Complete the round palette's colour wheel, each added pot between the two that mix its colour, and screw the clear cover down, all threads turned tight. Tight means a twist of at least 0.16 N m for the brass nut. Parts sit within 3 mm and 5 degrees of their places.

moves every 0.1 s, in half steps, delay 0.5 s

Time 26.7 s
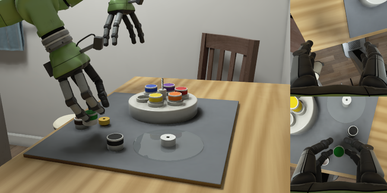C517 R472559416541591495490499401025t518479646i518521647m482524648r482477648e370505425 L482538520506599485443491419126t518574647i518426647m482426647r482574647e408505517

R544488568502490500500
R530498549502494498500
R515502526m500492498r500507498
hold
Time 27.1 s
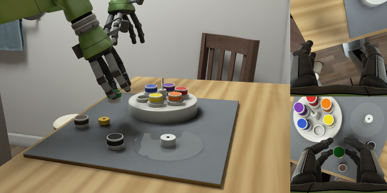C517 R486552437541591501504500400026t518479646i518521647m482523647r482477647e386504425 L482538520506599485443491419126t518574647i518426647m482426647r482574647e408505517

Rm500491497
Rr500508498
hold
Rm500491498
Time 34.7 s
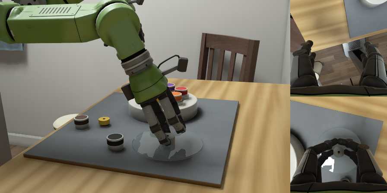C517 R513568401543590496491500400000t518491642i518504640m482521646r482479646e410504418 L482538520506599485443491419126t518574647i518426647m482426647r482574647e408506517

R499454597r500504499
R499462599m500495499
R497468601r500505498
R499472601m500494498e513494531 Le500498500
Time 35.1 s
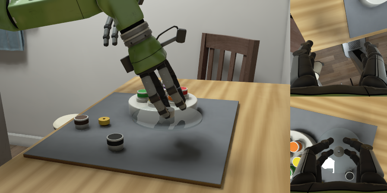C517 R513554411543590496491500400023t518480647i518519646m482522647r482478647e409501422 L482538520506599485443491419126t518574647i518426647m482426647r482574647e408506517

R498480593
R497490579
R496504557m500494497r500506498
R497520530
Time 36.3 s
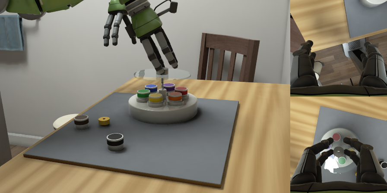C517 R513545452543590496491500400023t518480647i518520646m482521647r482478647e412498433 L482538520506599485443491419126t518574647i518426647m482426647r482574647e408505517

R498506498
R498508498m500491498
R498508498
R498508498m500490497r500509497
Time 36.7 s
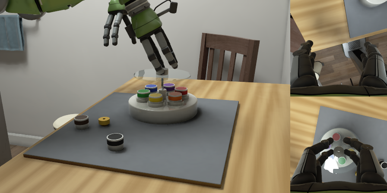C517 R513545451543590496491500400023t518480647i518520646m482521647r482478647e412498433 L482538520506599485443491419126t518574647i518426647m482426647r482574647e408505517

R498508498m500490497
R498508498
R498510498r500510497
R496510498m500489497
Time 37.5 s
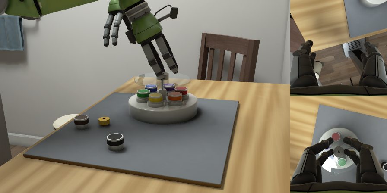C517 R513548451543590496491500400023t518480647i518520646m482522647r482479647e412499433 L482538520506599485443491419126t518574647i518426647m482426647r482574647e408505517

R496510498
R498510498
R498510498
R498508500
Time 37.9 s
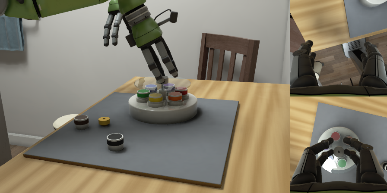C517 R513551451543590496491500400023t518480647i518520646m482521647r482479647e412499433 L482538520506599485443491419126t518574647i518426647m482426647r482574647e408505517

R498508500m500488496r500512496
R498508500
R496508498m500487496
hold
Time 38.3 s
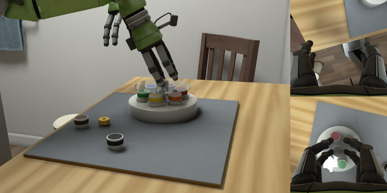C517 R513554451543590496491500400023t518480647i518520646m482521647r482479647e412500433 L482538520506599485443491419126t518574647i518426647m482426647r482574647e408505517

R498500498r500512496
Rr500513496
hold
hold
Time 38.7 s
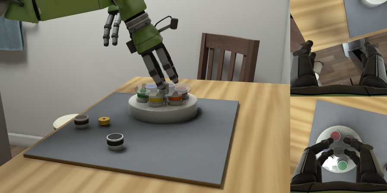C517 R514555451543590496491500400023t518480647i518520646m482521647r482479647e412500433 L482538520506599485443491419126t518574647i518426647m482426647r482574647e408505517

Rm500486496
hold
Rt500499500i500502501m500487497
R496498498t500493500i500507500m500494497r500506497
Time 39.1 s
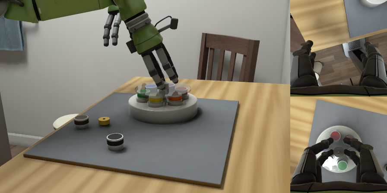C517 R514555451543590496491500400023t518480647i518520646m482521647r482479647e412500433 L482538520506599485443491419126t518574647i518426647m482426647r482574647e408505517

Rt500490500i500510500m500498498r500502498
Rm500500498r500500498
Rm500501499r500499499
Rm500502499r500498499
Rm500503500r500497500
Rm500505501r500495501
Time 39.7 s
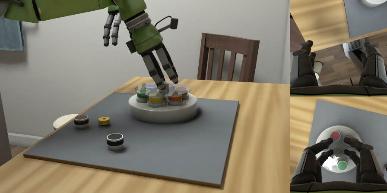C517 R513555451543590496491500400028t518478647i518522647m482521647r482479646e412500433 L482538520506599485443491419126t518574647i518426647m482426647r482574647e408505517

Rm500506502r500495502
Rr500496501
hold
R498490498m500501500
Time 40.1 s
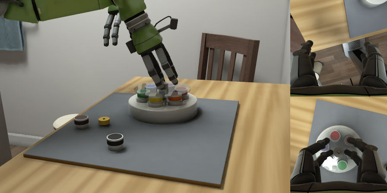C517 R513555451543590496491500400044t518470647i518530647m482523645r482476645e412500433 L482538520506599485443491419126t518574647i518426647m482426647r482574647e408505517

R498478498r500499500
R485472494500498502500
R468474485498498504500
R445482472499492510500
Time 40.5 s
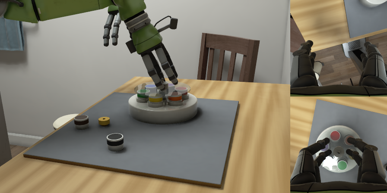C517 R513555451543590496491500400044t518470647i518530647m482529647r482471646e412500433 L482538520506599485443491419126t518574647i518426647m482426647r482574647e408505517

R421492461498486518500
R410502454499482526500
R410512454497480530500
R414522455498478532500
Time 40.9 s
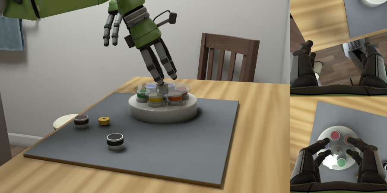C517 R512551450542591496492500400044t518470647i518530647m482530647r482470646e411500433 L482538520506599485443491419126t518574647i518426647m482426647r482574647e408505517

R419534457498478532500
R421544459497478530500
R423552460497480528500
R434548467498486522500
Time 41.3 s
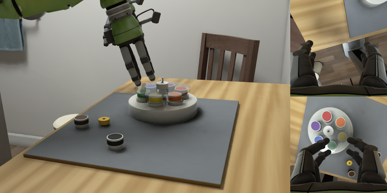C517 R494550441528596499504498400044t518470647i518530647m482530647r482470646e401500428 L482538520506599485443491419126t518574647i518426647m482426647r482574647e408505517

R449538478500490516500
R468522487
hold
R498500498498500500500
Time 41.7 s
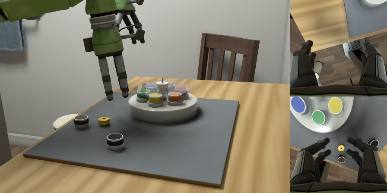C517 R477559433507600500520499402044t518470647i518530647m482530647r482470646e396500426 L482538520506599485443491419126t518574647i518426647m482426647r482574647e408505517

hold
Rt500502500i500499500m500499500r500501500
R504506502t500507500i500493500m500493500r500506500
R513518505t500509500i500492500m500492500r500508500
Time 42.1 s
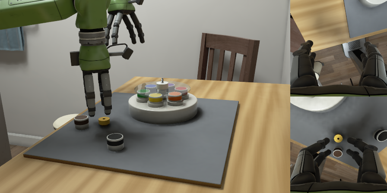C517 R470564430500600500524500403044t518470647i518530647m482530647r482470646e393501425 L482538520506599485443491419126t518574647i518426647m482426647r482574647e408505517

R513530505t500511497i500484496m500484496r500515496
R508536503t500502500i500498500m500498500r500501500
R502532502t500502501i500498501m500498501r500502501
R500524502t500510497i500487496m500486495r500513496
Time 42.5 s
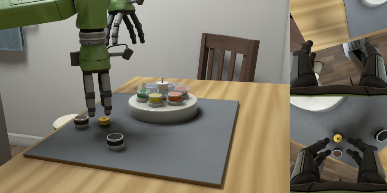C517 R470564430500600500524500403042t518471647i518529647m482529647r482471646e393501425 L482538520506599485443491419126t518574647i518426647m482426647r482574647e408505517

R498514500t500501500i500501500m500500501r500499500
Ri500502501m500503501r500498501
hold
hold
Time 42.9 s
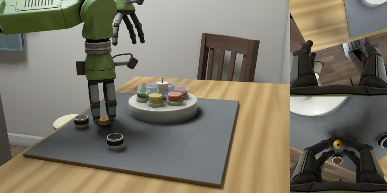C517 R473571430499600500524500403023t518480646i518519645m482519646r482480645e396502425 L482538520506599485443491419126t518574647i518426647m482426647r482574647e408505517

hold
Ri500501500
hold
hold
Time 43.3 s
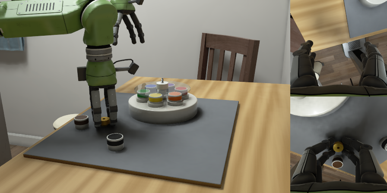C517 R473573431500600500524500403020t518482646i518518646m482517646r482482646e396503425 L482538520506599485443491419126t518574647i518426647m482426647r482574647e408505517

R496498502
hold
R498500500
hold
Rt500503500i500496500m500497500r500503500
Rt500504500i500495500m500495500r500504500
Rt500505500r500504500
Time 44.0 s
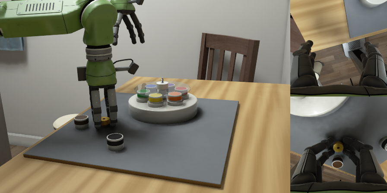C517 R473573431500600500524500403022t518481646i518519646m482519646r482481646e396503425 L482538520506599485443491419126t518574647i518426647m482426647r482574647e408505517

Rt500504500i500495500m500495500r500504500
Rt500504500i500495500m500495500r500504500
Rt500504500i500495500m500495500r500504500
Rt500504500i500495500m500495500r500504500
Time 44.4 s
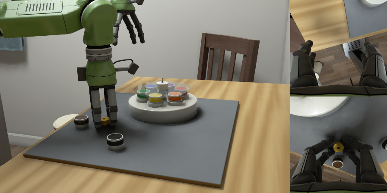C517 R473573431500600500524500403021t518482646i518519646m482518646r482481646e396503425 L482538520506599485443491419126t518574647i518426647m482426647r482574647e408505517

Rt500505500i500495500m500495500r500504500
Rt500499500i500495500m500501500r500505500
Ri500495500m500501500r500505500
Rr500505500
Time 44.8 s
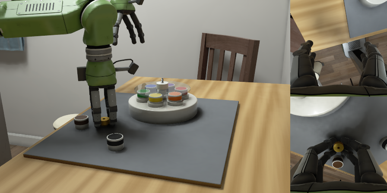C517 R473573431500600500524500403008t518488646i518512647m482511647r482487646e396503425 L482538520506599485443491419126t518574647i518426647m482426647r482574647e408505517

Rt500505499i500495498m500494498r500504498
Rt500510496i500488493m500486494r500511494
Rt500514494i500481489m500480490r500518490
R498492500t500513494i500480489m500481490r500519490
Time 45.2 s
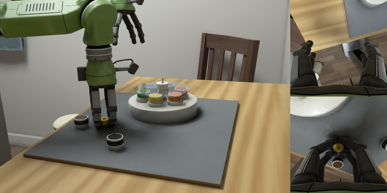C517 R473573431500600500524500403002t519490647i518508647m482509647r482491647e396503425 L482538520506599485443491419126t518574647i518426647m482426647r482574647e408505517

R498478500i500484491
R504460504500496500500m500486493r500515492
R522442514500490500500
R543430525500482500500i500484492r500516492
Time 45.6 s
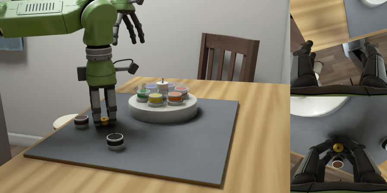C517 R473573431500600500524500403000t519492646i518505647m482507646r482493646e396503425 L482538520506599485443491419126t518574647i518426647m482426647r482574647e408505517

R562430533500474500500
R573436540500468500500e578472517
R580442545500466500500t499510495i500484491e585468521
R582444547500466500500e589464524 Le500498500
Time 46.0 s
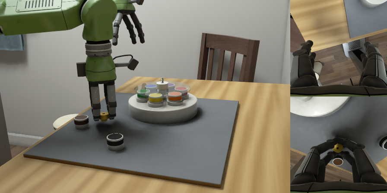C517 R473570431500600500525500403000t520495645i518501645m482502644r482496645e396502425 L482538520506599485443491419126t518574647i518426647m482426647r482574647e408505517

R582448547502468500500
R577456544502470500500
R567468539500478498500
R552484530500486498500
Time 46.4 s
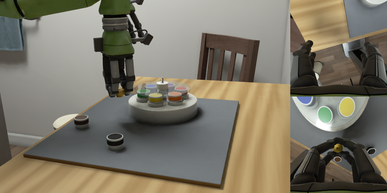C517 R485556437500600500541500409000t520495645i518502645m482502644r482496645e408497428 L482538520506599485443491419126t518574647i518426647m482426647r482574647e408505517

R530508517500492498500
R513520507
R500518500
hold
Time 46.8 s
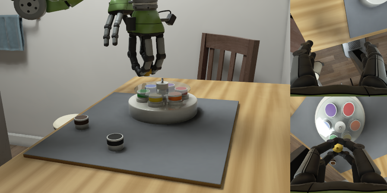C517 R502546447499600500561500421000t520495645i518502645m482502644r482495645e427488433 L482538520506599485443491419126t518574647i518426647m482426647r482574647e408505517

hold
hold
hold
hold
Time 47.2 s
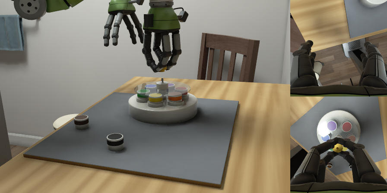C517 R510547452499600499567500426000t520495645i518501645m482502644r482495645e435484436 L482538520506599485443491419126t518574647i518426647m482426647r482574647e408505517

R498500496
R500504496
R500508496
R498510496
R496510498
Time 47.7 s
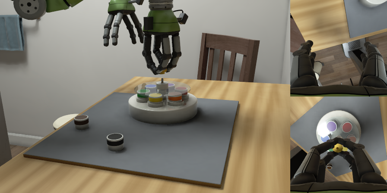C517 R510548452500600499567500425000t520495645i518501645m482502644r482495645e434485436 L482538520506599485443491419126t518574647i518426647m482426647r482574647e408505517

R496510498
R498508500
R498508498m500486493
R498508498
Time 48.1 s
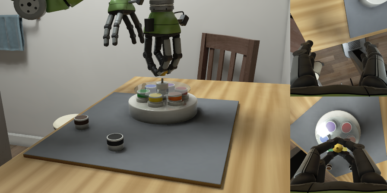C517 R510549451500600499567499425000t520495645i518501645m482502644r482495645e434485436 L482538520506599485443491419126t518574647i518426647m482426647r482574647e408505517

R498510498
R498508498r500517491
hold
R498498498i500484491
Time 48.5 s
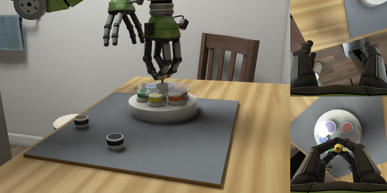C517 R510551451500600499566500425000t520495645i518501645m482502644r482495645e434486436 L482538520506599485443491419126t518574647i518426647m482426647r482574647e408505517

hold
hold
hold
hold
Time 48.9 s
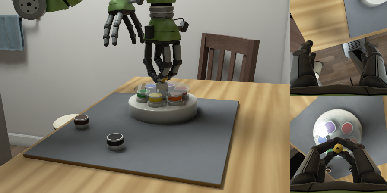C517 R510553451500600499567499425000t520495645i518501645m482502644r482495645e435487436 L482538520506599485443491419126t518574647i518426647m482426647r482574647e408505517

hold
R496500500502516500500
R494500503502536500500
R494500503500566500500
R496500502500590500500t499510495
R496500502500602500500m500485492
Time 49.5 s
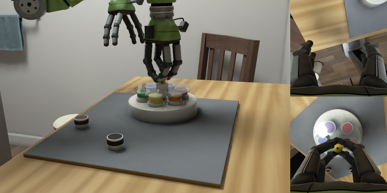C517 R510553451500600499567500425000t520495645i518501645m482502644r482495645e435486436 L482538520506599485443491419126t518574647i518426647m482426647r482574647e408505517

R496500502500606500500
R498500502500606500500
R498500500500600498500e502492500
R498498500500566498500
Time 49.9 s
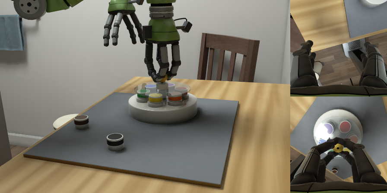C517 R510553451500600500538500408000t520496645i518501645m482502645r482496645e434485436 L482538520506599485443491419126t518574647i518426647m482426647r482574647e408505517

hold
hold
R500500500500500500500
hold
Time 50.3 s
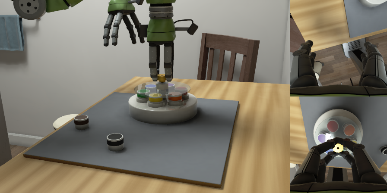C517 R510553451500600500475500403000t520496645i518501645m482502645r482497645e435482436 L482538520506599485443491419126t518574647i518426647m482426647r482574647e408505517

hold
R500498500500496500500m500485492
R500496500500488500500t499505497i500490494m500491495r500510495
R500496500500462500500t499497500i500503499m500503499r500498499
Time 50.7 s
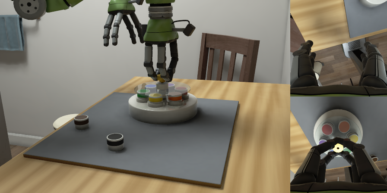C517 R510553451500600500448500415000t520496645i518501645m482502645r482497645e434482436 L482538520506599485443491419126t518574647i518426647m482426647r482574647e408505517

R500496500500432500500t499491502i500511502m500511502r500491502
R498496500500406500500t499490503i500513502m500513503r500489502
R498496500500392500500t499491502i500511502m500513503r500490502e500516500
R498498498502386500500i500508501m500510502
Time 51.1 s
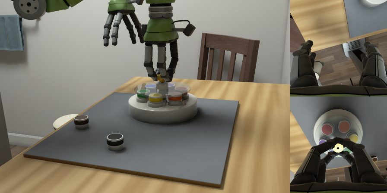C517 R510553451500600500449500414000t520496645i518501645m482502645r482497645e435482436 L482538520506599485443491419126t518574647i518426647m482426647r482574647e408505517

R498498498502386500500t500499500i500502500m500502500r500499500
R498498498500386500500t500501500i500499500m500498500
R496500498500386500500
R498498498500386500500i500498500r500501500
